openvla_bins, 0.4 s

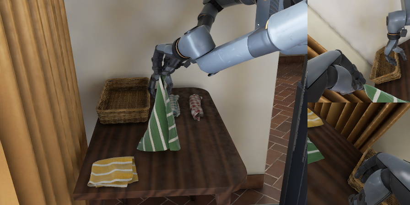R 32 -35 1360, 3 92 40, -99 7 -9, 37, tips 16 20 124, 26 73 125, 6 73 125, -15 74 121. L 35 -103 1024, -27 70 66, 44 70 -57, 0, tips 14 -45 124, 24 -51 125, 6 -50 126, -13 -47 121. Base. Camera 648, -4 -92 -40

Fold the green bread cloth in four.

128 128 128 128 128 128 99 128 128 128 128 128 128 128 128 128 128 128 128 128 128 128 128 128 128 0 128 128 128 128 128 128 128 128 128 128 128 128 128 128 128
